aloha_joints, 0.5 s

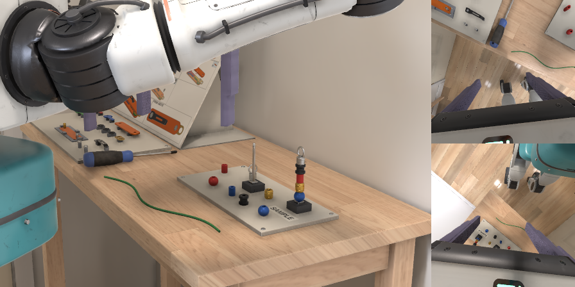R joints 118 55 -90 128 -63 98 -105, 316 -202 202, 0 0 -100, 0 100 0, 128. L joints 104 35 -95 107 -78 90 -109, 425 124 127, 0 0 -100, 0 -100 0, 128. Torso joints 346. Base. Camera -560 -710 448, 85 44 -28, 46 -89 0
[1.817, 0.608, -1.656, 1.862, -1.361, 1.566, -1.896, 1.00, 2.063, 0.961, -1.573, 2.242, -1.096, 1.705, -1.828, 1.00, 0.346, 0.000, 0.000, 0.000]

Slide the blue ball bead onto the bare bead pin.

[1.817, 0.605, -1.656, 1.859, -1.361, 1.566, -1.897, 1.00, 2.063, 0.965, -1.572, 2.244, -1.097, 1.706, -1.830, 1.00, 0.346, 0.008, 0.001, 0.016]
